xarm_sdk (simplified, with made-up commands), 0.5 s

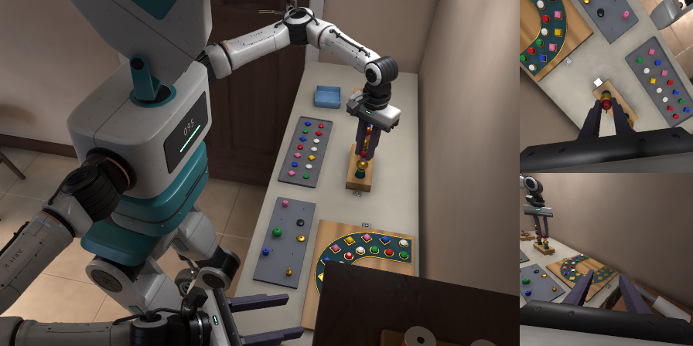R 483 -289 180, 73 61 -31, 64 -76 0, 60. L 520 288 118, 0 0 -100, -92 39 0, 24. Base. Camera 590 -728 990, -25 67 -70, 94 35 0
right.set_servo_cartesian([483.5, -289.3, 180.0, -179.5, -72.0, 39.7])
right.set_gripper_position(399)
left.set_servo_cartesian([520.2, 287.6, 118.3, 179.9, -0.2, -113.0])
left.set_gripper_position(157)
base.move(0.0, 0.0, 0.0)

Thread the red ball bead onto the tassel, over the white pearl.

left.set_servo_cartesian([520.2, 287.7, 118.3, 180.0, -0.1, -113.0])
left.set_gripper_position(230)
base.move(-0.2, 0.0, 0.0)
